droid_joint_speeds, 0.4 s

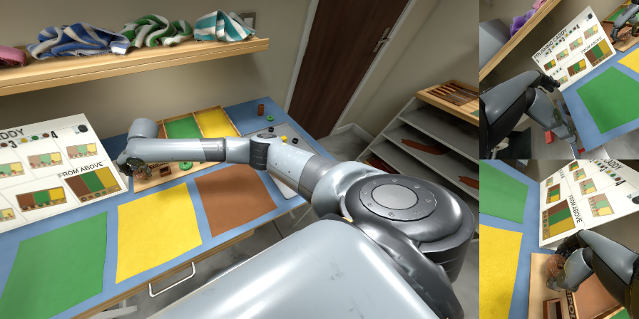R joints 60 15 -61 79 53 -57 12, 589 164 881, 0 1 -100, 52 85 1, 50, tips 17 10 124, 26 76 125, 6 78 124, -13 42 57. L joints -42 61 71 122 91 -86 -4, 321 567 1106, 1 0 -100, -100 1 -1, 96, tips 17 13 122, 29 -106 123, 6 -107 125, -18 -107 121. Torso joints 643. Base. Head -26 52. Camera 118 -33 1391, 56 -27 -78, -44 -90 0

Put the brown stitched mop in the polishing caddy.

[-0.03, -0.02, -0.02, -0.04, -0.02, 0.04, -0.02, 0.64, 0.000, 0.000, 0.000, 0.000, 0.000, 0.000, 0.000, 0.000, 0.000, 0.000, 0.000, 0.000, 0.00, 0.00, 0.00, 0.00, 0.00, 0.00, 0.00, 0.00, 0.000, 0.000, 0.000, 0.000, 0.000, 0.000, 0.000, 0.000, 0.000, 0.000, 0.000, 0.000, 0.000, 0.000, 0.000, 0.000, 0.00, 0.00]
